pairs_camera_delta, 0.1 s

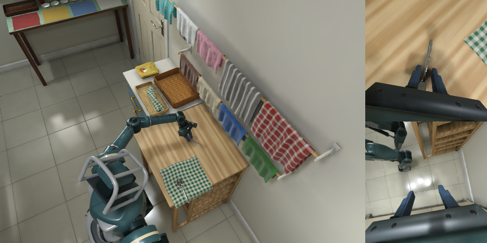R 169 722 1229, -20 30 93, 88 -37 31, 60. L 51 120 1761, 33 71 62, -53 68 -50, 26. Base. Camera 1510, 3 -59 -81

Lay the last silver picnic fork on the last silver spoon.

R: position x=+0 y=+0 z=+0 rotation rx=-0.1 ry=+0.1 rz=+0.0 | L: position x=+0 y=+0 z=+0 grip=-5 | base forward=+0 left=+0 turn_left=+0.0
